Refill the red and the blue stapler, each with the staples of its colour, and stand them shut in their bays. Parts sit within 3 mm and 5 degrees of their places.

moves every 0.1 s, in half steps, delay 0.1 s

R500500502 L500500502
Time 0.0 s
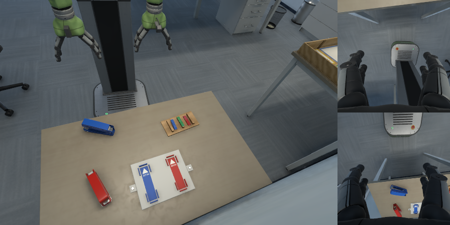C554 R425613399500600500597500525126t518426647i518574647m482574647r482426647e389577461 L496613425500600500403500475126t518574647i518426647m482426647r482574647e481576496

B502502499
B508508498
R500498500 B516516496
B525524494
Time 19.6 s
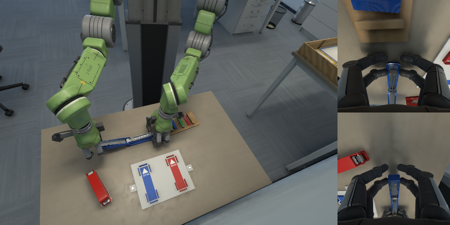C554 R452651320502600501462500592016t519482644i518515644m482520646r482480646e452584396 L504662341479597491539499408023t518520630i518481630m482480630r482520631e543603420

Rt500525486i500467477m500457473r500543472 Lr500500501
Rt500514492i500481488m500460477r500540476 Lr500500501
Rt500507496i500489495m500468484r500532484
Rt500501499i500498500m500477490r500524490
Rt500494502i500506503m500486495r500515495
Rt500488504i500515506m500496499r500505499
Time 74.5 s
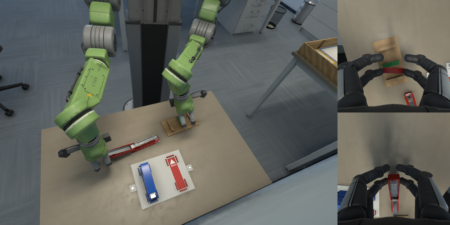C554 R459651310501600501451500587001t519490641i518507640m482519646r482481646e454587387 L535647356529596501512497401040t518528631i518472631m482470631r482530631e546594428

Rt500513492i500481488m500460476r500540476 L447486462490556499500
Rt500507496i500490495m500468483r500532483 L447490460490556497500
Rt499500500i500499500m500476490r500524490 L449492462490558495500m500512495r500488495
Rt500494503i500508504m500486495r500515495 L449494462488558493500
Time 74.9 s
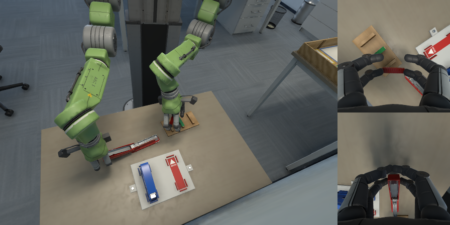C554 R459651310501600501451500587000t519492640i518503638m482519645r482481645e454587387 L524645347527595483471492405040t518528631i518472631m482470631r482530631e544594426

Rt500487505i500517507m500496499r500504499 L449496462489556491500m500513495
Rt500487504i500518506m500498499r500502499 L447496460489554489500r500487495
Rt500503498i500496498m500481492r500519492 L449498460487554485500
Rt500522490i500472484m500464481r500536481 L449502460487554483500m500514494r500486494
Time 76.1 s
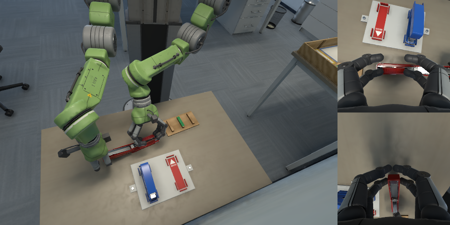C554 R459651310501600501451500587006t518487642i518509641m482519646r482480646e454587387 L500649328521585451413494451040t518528631i518472631m482470631r482530631e535595419

Rt500513494i500483491m500472487r500528487
Rt500528485i500463477m500457474r500543474 Lm500517492
Ri500467478m500457472r500543472 Lm500518492r500482492
Rt500513493i500481489m500460476r500540476
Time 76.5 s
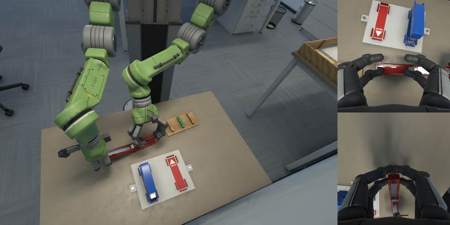C554 R459652310502600501451500587000t518493640i518503638m482519645r482481645e454587387 L500649328521585451413493451040t518528631i518472631m482470631r482530631e535595420

Rt500507496i500490495m500468483r500532483
Rt500501500i500499500m500476490r500524490 Lm500519492r500481492
Rt500494503i500507504m500486495r500515495 Lm500519491r500481491
Rt500487505i500516507m500496499r500504499
Rt500487504i500517506m500498499r500502499 Lm500520491r500480491
Rt500497501i500505502m500490497r500510497
Rt500516493i500480489m500471487r500528487 Lm500520490
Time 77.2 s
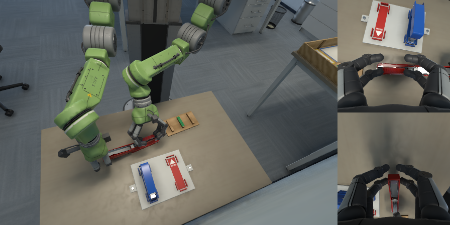C554 R459651310501600501451500587018t518481645i518516645m482520646r482480646e454587387 L500649329521585451413493451040t518528631i518472631m482470631r482530631e535595420

Rt500529485i500462476m500457474r500543474 Lm500521490r500479490
Rt500525486i500466477m500457472r500543472 L502502502
Rt500515491i500480487m500458474r500542474 L502508502
Rt500509495i500488494m500466481r500535481 L502512502r500478490
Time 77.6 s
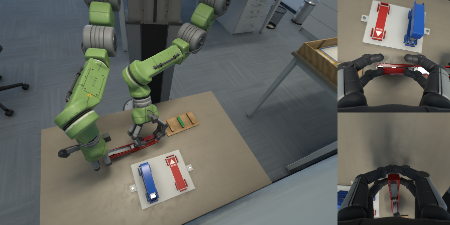C554 R459651310501600501451500587000t518493640i518503637m482518645r482481645e454587387 L500649328521585451413493451040t518528631i518472631m482470631r482530631e535596420

Rt500502499i500497499m500474488r500527488 L502510502m500522489r500478489
Rt500496502i500505503m500483494r500518494 L500506502500502502500
Rt500489504i500514506m500493498r500508498 L500504504m500523489r500477489
Rt500486505i500518507m500498500r500502500 L500502504506500504500
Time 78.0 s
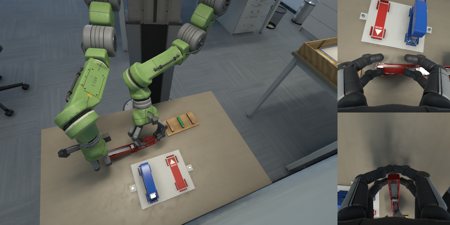C554 R459651310501600501451500587000t518491641i518504639m482519646r482481646e454587387 L500651328521585451413493451040t518528631i518472631m482470631r482530631e535596420

Rt500498501i500503502m500486495r500514495 L502502504512500507500m500523488r500477488
Rt500516492i500479488m500469484r500532484 L502502500521502512500r500476488
Rt500529483i500462474m500456471r500544471 L502506498529502516500m500524488
Rt500523487i500470479m500457472r500543472 L502504494527502514500
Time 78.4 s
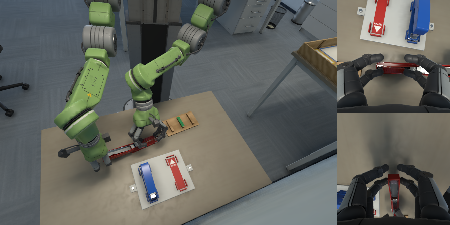C554 R459651310502600501451500587007t518487643i518510642m482519646r482481646e454587387 L500653329517589458413493451040t518528631i518472631m482470631r482530631e535595418

Rt500512494i500484491m500462478r500538478 L502504496524502508500m500524487
Rt500505498i500492497m500469485r500530485 L502502498516502501500m500525487r500475487
Rt500499501i500501502m500478491r500522491 L500502500510500495500
Rt500492503i500509505m500487496r500512496 L502502502505500492500
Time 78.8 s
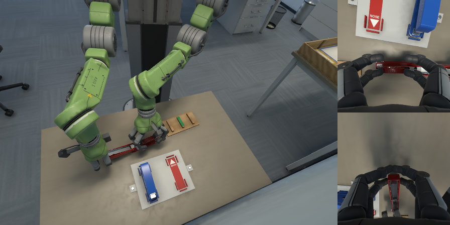C554 R459651310501600501451500587000t518493640i518503638m482519645r482481645e454587387 L500654328510596474413496451040t518528631i518472631m482470631r482530631e534592411

Rt500486505i500518507m500498500r500502500 L500502502
Rt500490504i500515505m500496499r500504499 Lm500526486r500474486
Rt500508497i500491495m500477490r500523490
Rt500525488i500468481m500461478r500539478 Lr500473486
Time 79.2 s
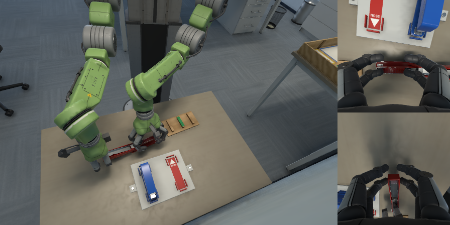C554 R459651310502600501451500587020t518481645i518517644m482520646r482480646e454587387 L500655328514596476413500451040t518528631i518472631m482470631r482530631e532592409

Rt500528484i500463476m500456472r500544472 Lm500527486
Rt500516491i500477486m500458474r500542474 Lm500527485r500473485
Rt500509495i500488494m500465481r500535481
Rt500502499i500496499m500474488r500526488 Lr500472485
